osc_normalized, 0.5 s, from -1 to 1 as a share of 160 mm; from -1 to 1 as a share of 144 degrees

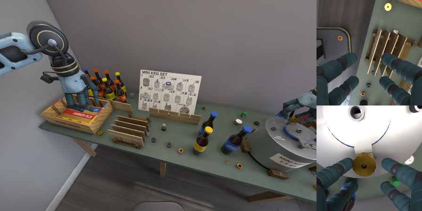R 476 -646 952, 0 0 -100, 48 88 0, 35, tips 19 -28 131, 19 24 131, -19 24 131, -19 -24 131. L 438 262 1072, 0 0 -100, 100 0 0, 30, tips 18 23 131, 19 -23 131, -19 -23 131, -19 23 131. Base. Head 0 45. Camera 135 -2 1370, 70 0 -71, 0 -100 0

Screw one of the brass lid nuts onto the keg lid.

[0.000, 0.000, 0.000, 0.000, 0.000, 0.000, 0.18, -0.002, -0.045, 0.000, 0.000, 0.045, 0.001, 0.000, 0.045, 0.001, 0.000, -0.047, 0.001, 0.000, 0.000, 0.000, 0.000, 0.000, 0.000, 0.44, 0.000, 0.000, 0.000, 0.000, 0.000, 0.000, 0.000, 0.000, 0.000, 0.000, 0.000, 0.000, 0.000, 0.000, 0.000, 0.000, 0.000]
